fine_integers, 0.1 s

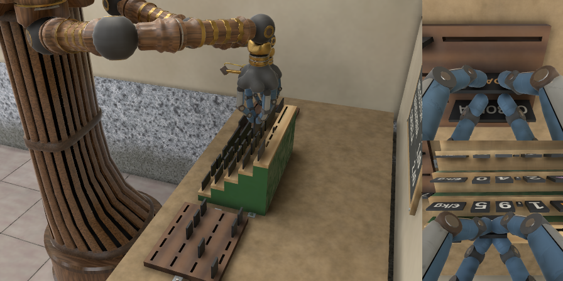R 763 -192 265, 0 0 -100, 77 64 -1, 6, tips 0 -13 177, 12 -2 176, -2 13 176, -13 1 177. L 710 367 60, 7 -1 -100, -64 76 -5, 27, tips 0 24 179, 24 0 179, 0 -23 178, -24 0 179. Base. Camera 972 -1360 880, -25 82 -51, 96 29 -1
76314,-19220,26528,-13382,-28413,87,612,0,-1297,17658,1170,-155,17634,-159,1274,17633,-1336,108,17666,70990,36725,6046,-10552,28902,-479,2740,0,2384,17901,2401,10,17882,-38,-2316,17842,-2401,-9,17895,0,0,0

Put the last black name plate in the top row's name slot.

78726,-14709,27415,-13380,-28455,32,0,-100,303,16658,-930,645,16234,441,-825,16333,964,-891,16166,70985,36710,6039,-10553,28911,-485,2734,0,2348,17842,2414,16,17880,-27,-2352,17859,-2387,-12,17897,15,-13,-1
